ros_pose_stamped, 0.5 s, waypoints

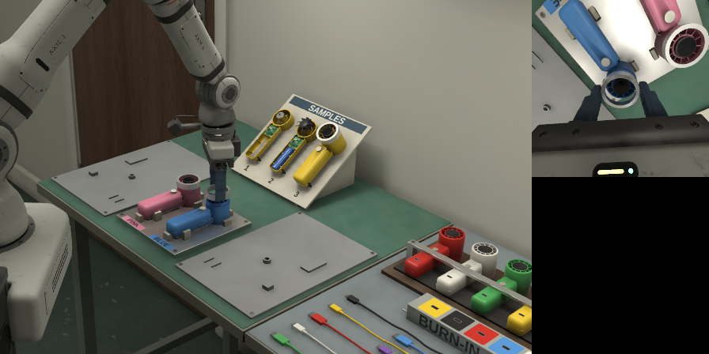R 407 -376 81, 0 0 -100, 98 22 0, 51. Base. Camera -1230 -451 942, 89 -1 -45, 0 -100 2
pose: {position: {x: 0.4073, y: -0.3763, z: 0.0807}, orientation: {x: -0.625, y: -0.781, z: -0.001, w: 0.000}}
gripper: {position: 0.0514}
base: {forward: 0.0000, left: 0.0000, turn_left: 0.000}

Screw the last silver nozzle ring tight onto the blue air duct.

pose: {position: {x: 0.4083, y: -0.3757, z: 0.0704}, orientation: {x: -0.625, y: -0.781, z: -0.001, w: 0.000}}
gripper: {position: 0.0485}
base: {forward: -0.0001, left: 0.0000, turn_left: 0.000}
